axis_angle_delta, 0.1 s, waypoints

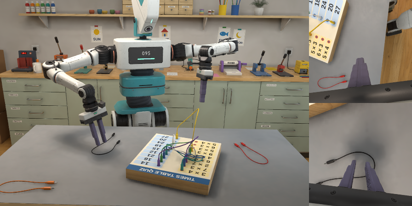R 445 -300 52, 10 20 -97, 50 -86 -13, 28. L 392 253 211, 9 -7 -99, -99 10 -10, 0. Base. Camera 1744 -385 660, -92 25 -30, 26 97 1

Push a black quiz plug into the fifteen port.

right position: -1.9 0.9 0.1; rotation: 0.04 0.70 -0.71 8.7
left position: 1.0 -3.1 0.1; rotation: -0.38 -0.23 0.90 6.8
base: 0.0 0.0 0.0
